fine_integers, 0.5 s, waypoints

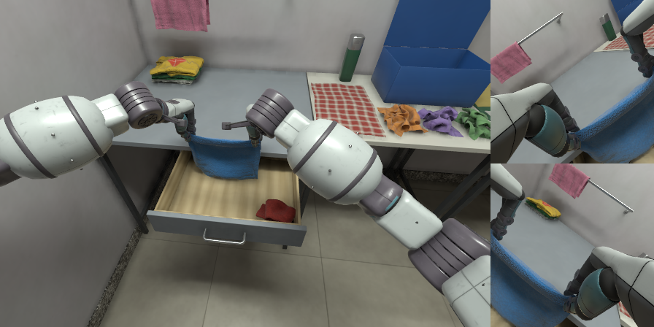R 836 52 870, 20 2 -98, 97 14 20, 0, tips 21 44 154, 31 64 155, 5 62 154. L 838 271 869, 21 -2 -98, -97 14 -21, 0, tips 21 -43 155, 29 -64 155, 6 -62 154. Base. Head 7 45. Camera 229 10 1354, 71 9 -70, 12 -99 0
83626,5231,86958,19630,22624,2231,0,2124,4360,15446,3059,6362,15527,543,6232,15360,83779,27119,86899,-19616,22580,-2313,0,2075,-4267,15465,2897,-6372,15516,563,-6163,15398,0,0,0,1211,7788

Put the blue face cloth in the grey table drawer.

74779,5223,78198,20494,23550,71,0,2430,7065,14448,2841,4710,14867,661,5686,15079,74949,27131,78108,-20471,23509,-189,0,2348,-7116,14457,2855,-4643,14846,629,-5592,15114,-2,4,1,1209,7785
